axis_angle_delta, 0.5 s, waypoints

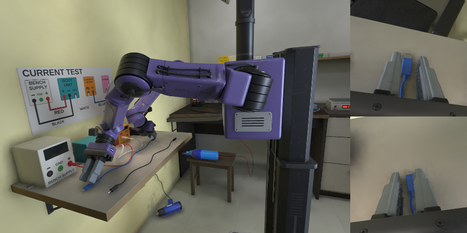R 505 -195 32, -11 -72 -69, -99 15 1, 21. L 577 267 33, 12 73 -67, 99 -16 0, 25. Base. Camera 145 784 360, 22 -95 -22, -98 -21 -7

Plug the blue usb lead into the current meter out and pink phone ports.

right position: 0.0 0.0 -1.3; rotation: 0.54 -0.21 0.81 0.1
left position: 0.1 0.0 -1.4; rotation: -0.30 -0.37 -0.88 0.1
base: 0.0 0.0 0.0
